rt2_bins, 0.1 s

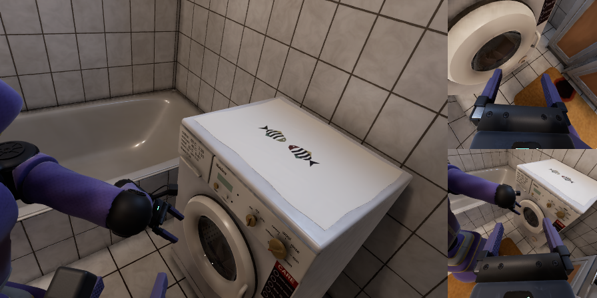R 387 -24 954, -5 95 -30, 96 13 26, 68. L 374 312 635, 80 3 -60, 3 -100 -1, 68. Camera 467 -181 1291, -1 81 -58, 98 13 16

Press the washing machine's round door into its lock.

1 128 128 128 128 128 128 0 128 128 128 128 128 128 0
